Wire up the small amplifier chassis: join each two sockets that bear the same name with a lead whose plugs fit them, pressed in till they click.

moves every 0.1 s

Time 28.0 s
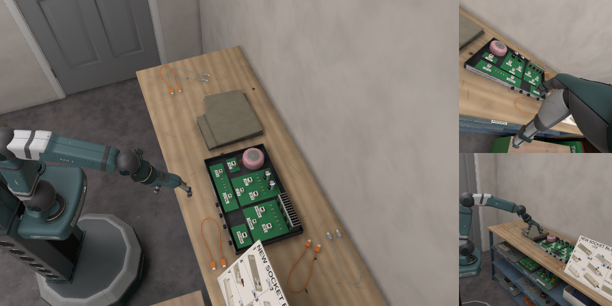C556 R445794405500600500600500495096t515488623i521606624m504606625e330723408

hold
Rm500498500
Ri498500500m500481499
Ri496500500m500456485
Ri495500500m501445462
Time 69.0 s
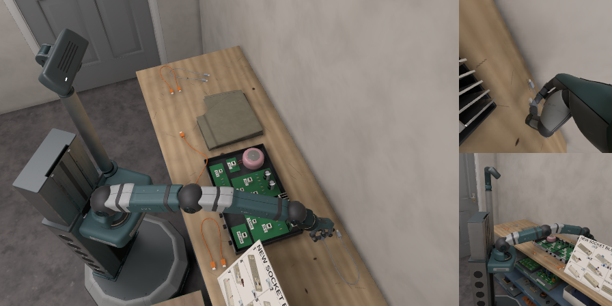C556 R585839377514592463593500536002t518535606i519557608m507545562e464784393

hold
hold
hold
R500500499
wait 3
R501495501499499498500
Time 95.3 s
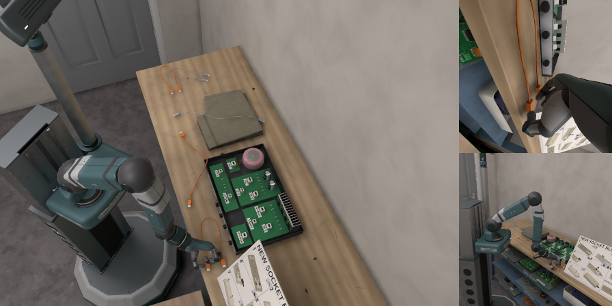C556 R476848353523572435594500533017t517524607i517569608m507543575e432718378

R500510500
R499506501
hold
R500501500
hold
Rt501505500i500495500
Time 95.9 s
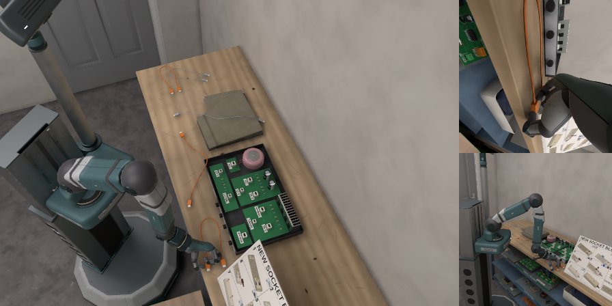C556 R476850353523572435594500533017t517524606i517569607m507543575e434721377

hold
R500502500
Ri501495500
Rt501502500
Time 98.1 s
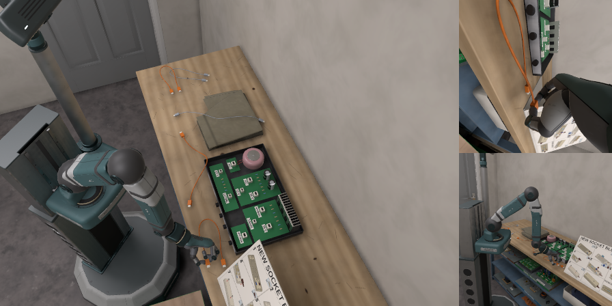C556 R476839353523572435594500533004t518533606i518560607m507543564e427711380

R500495500m500501499
R501489500501501499500
R502477501503502499500
R503466502504503499500
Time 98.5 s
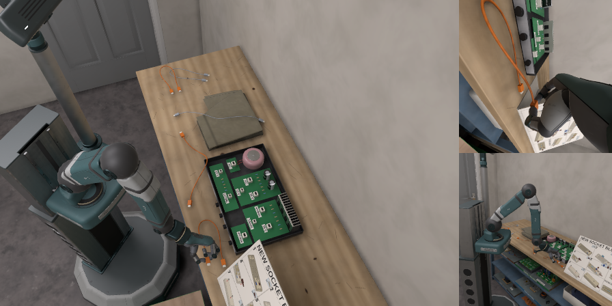C556 R477832354522574436595498531004t518533606i518560607m507544563e423706382

R503456502506504498500
R504450502507505498500
R505446502507505498500
R505445502508505498500
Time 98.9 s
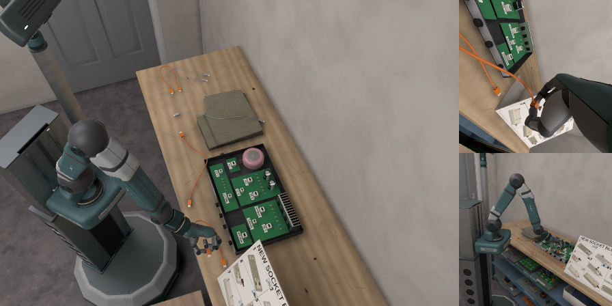C556 R478813355521578442597493525004t518533606i518560607m507544563e405692390

R505445502508506498500
R505446501510507498500
R504447501512510498500
R504449500515512497500
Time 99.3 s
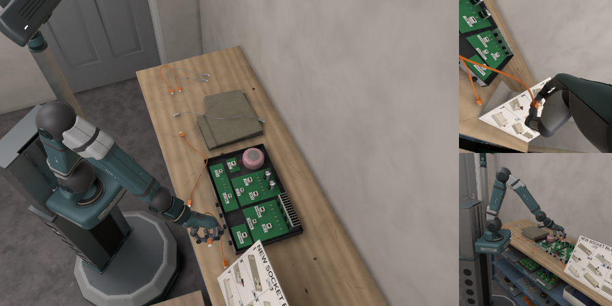C556 R480787356517587454599486510004t518533606i518560607m507544563e386684398

R503451499516514497500
R503454498517515497500
R502456498518516497500
R502458498517516497500
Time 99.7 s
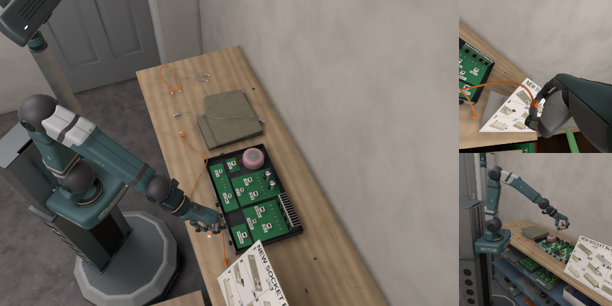C556 R481768357513596474597482483004t518533606i518560607m507544563e375682403

R502461499516516497500
R501465499515515497500
R501470498513513497500
R501474498511512497500
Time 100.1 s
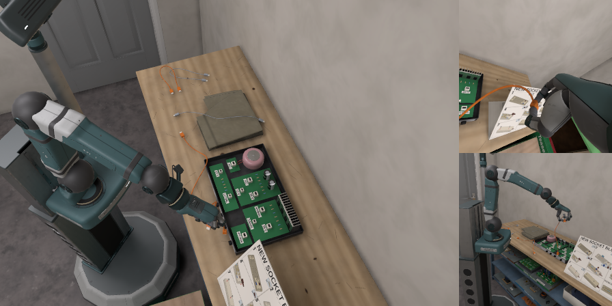C556 R482753357514599492590484460004t518533606i518560607m507544563e370682405

R501478498509510498500
R500480499508509499500
R500483499507508499500
R500486499506506499500
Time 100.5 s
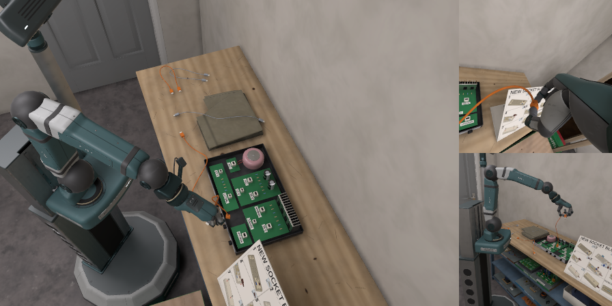C556 R482745357516599502584488447004t518533606i518560607m507544563e369682405

R501490500504504499500
R501494500502503499500
hold
hold
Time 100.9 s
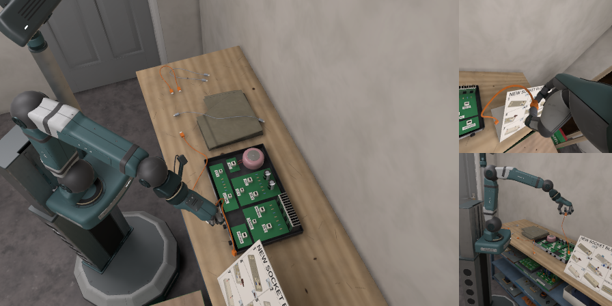C556 R482743357517598505582489443004t518533606i518560607m507544563e369682405

hold
hold
hold
R499500501
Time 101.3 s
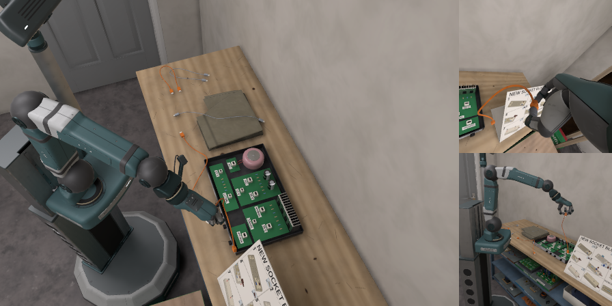C556 R482743357517598505582489443004t518533606i518560607m507544563e369682405

hold
R500500500500500500500
hold
hold
